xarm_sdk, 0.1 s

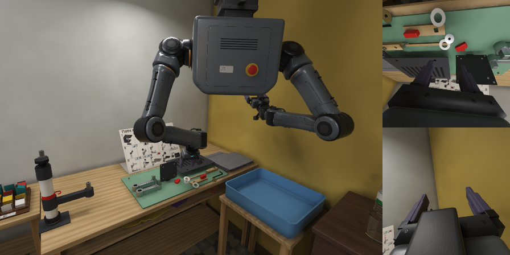R 376 -237 1286, 92 8 39, 6 -100 6, 94. L 209 174 890, 45 18 -87, -34 94 2, 60. Base. Camera -833 189 1394, 96 -3 -26, -3 -100 2
right.set_servo_cartesian([376.1, -236.9, 1286.3, 8.7, -66.8, 175.4])
right.set_gripper_position(850)
left.set_servo_cartesian([209.4, 174.3, 889.6, 178.9, 29.0, -160.4])
left.set_gripper_position(545)
base.move(0.0, 0.0, 0.0)

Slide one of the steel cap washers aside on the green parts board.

right.set_servo_cartesian([376.3, -236.9, 1286.5, 8.6, -66.8, 175.5])
left.set_servo_cartesian([209.3, 174.3, 873.6, 179.2, 29.4, -160.3])
left.set_gripper_position(328)
base.move(0.1, 0.0, 0.0)
